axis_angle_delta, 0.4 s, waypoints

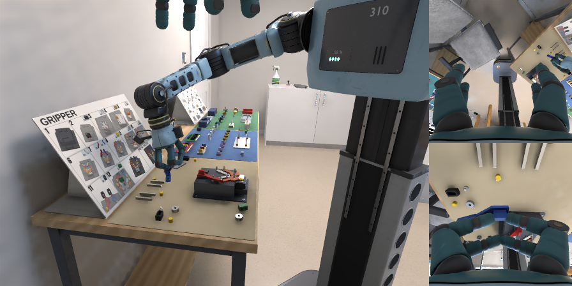R 468 -274 89, -20 16 -97, -60 -80 0, 12, tips 19 -15 108, 19 14 109, -19 7 105, -19 -6 105. L 563 86 448, 0 0 -100, 0 -100 0, 112, tips 19 66 131, 19 -66 131, -19 -66 131, -19 66 131. Base. Camera 695 350 401, -47 -82 -33, -87 50 0

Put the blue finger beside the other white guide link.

right position: -5.9 -1.9 0.0; rotation: -0.01 0.02 1.00 52.2; gripper: 0.0; thumb: 0.0 0.7 -0.4; index: 0.0 -1.1 -0.7; middle: 0.0 -0.1 -0.1; ring: 0.0 0.2 -0.1
left position: 0.0 0.0 0.0; rotation: -0.47 -0.88 -0.01 0.1
base: 0.0 0.0 0.0
